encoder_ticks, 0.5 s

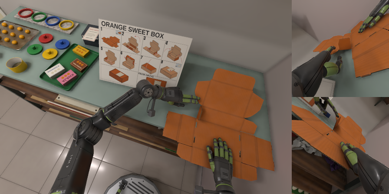R joints 15 27 -22 127 12 -72 24, 487 -147 811, 37 8 -93, 90 21 37, 30, tips 56 104 74, 27 143 97, 4 153 101, -18 145 97, -40 123 85. L joints 59 32 -43 74 87 -56 -43, 633 117 880, 29 -29 -91, -42 82 -39, 55, tips 34 -78 99, 27 -143 96, 5 -153 102, -9 -38 59, -21 -38 55. Torso joints 312. Base. Camera 275 140 1510, 43 19 -89, 51 -86 6
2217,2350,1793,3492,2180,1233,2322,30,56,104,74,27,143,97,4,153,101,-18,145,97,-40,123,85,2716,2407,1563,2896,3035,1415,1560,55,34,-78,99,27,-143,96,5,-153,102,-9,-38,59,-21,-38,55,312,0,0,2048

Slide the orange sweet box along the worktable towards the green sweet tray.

2231,2348,1785,3469,2206,1196,2317,15,55,104,74,27,139,102,6,133,118,-18,142,101,-40,123,85,2724,2333,1567,2805,3036,1456,1480,55,33,-78,98,27,-143,97,5,-153,102,-10,-38,59,-21,-38,55,312,0,0,2048
